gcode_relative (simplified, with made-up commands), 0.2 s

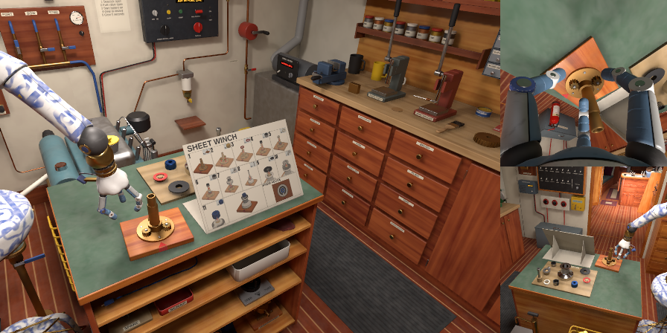R 419 -273 122, 20 2 -98, 98 8 20, 61, tips 0 -39 146, 33 19 147, -33 19 147. Base. Camera 33 -1088 793, 65 54 -53, 66 -75 3

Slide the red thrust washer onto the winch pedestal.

G91 G1 X31.1 Y32.6 Z10.9 A0.2 B1.7 C-2.6 S63.1
